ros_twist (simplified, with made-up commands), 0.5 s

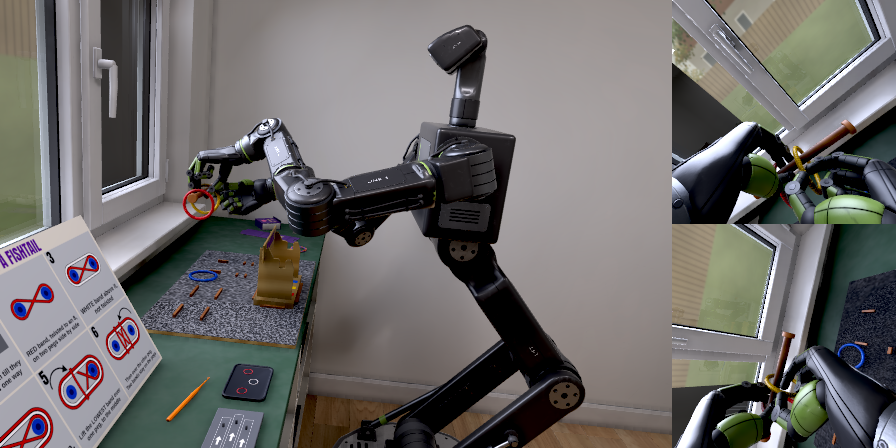R 596 4 255, 77 64 3, 55 -63 -55, 0, tips 19 33 107, 20 52 108, 6 44 68, -10 41 60, -22 40 54. L 616 28 262, 35 1 -94, -94 6 -35, 9, tips 15 -34 125, 23 -58 125, 6 -58 125, -10 -43 56, -22 -42 51. Base. Camera 285 1239 515, 1 -97 -24, -99 -3 10

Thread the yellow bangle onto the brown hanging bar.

right_twist: {linear: {x: 0.003, y: 0.004, z: -0.003}, angular: {x: 0.01, y: -0.03, z: 0.00}}
right_gripper: {position: 0.001}
right_thumb: {thumb_x: 0.000, thumb_y: 0.000, thumb_z: 0.000}
right_index: {index_x: 0.000, index_y: 0.000, index_z: 0.000}
right_middle: {middle_x: 0.000, middle_y: 0.000, middle_z: 0.000}
right_ring: {ring_x: 0.000, ring_y: 0.000, ring_z: 0.000}
right_little: {little_x: 0.000, little_y: 0.000, little_z: 0.000}
left_twist: {linear: {x: 0.000, y: 0.000, z: 0.000}, angular: {x: 0.00, y: 0.00, z: 0.00}}
left_gripper: {position: 0.000}
left_thumb: {thumb_x: 0.000, thumb_y: 0.000, thumb_z: 0.000}
left_index: {index_x: 0.000, index_y: 0.000, index_z: 0.000}
left_middle: {middle_x: 0.000, middle_y: 0.000, middle_z: 0.000}
left_ring: {ring_x: 0.000, ring_y: 0.000, ring_z: 0.000}
left_little: {little_x: 0.000, little_y: 0.000, little_z: 0.000}
cmd_vel: {linear: {x: 0.000, y: 0.000}, angular: {z: 0.000}}
